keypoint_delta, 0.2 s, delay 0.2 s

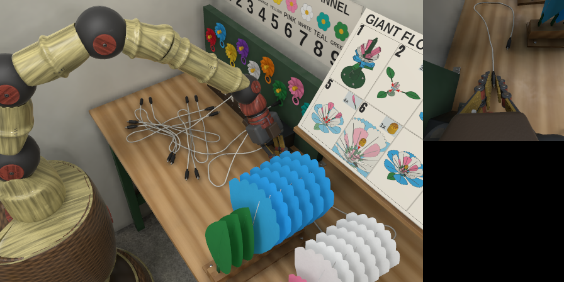R 188 889 761, 43 84 -34, -75 11 -65, 11. Camera 919, -3 71 71, 100 4 0

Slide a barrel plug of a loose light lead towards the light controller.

R470503546495501497501500502
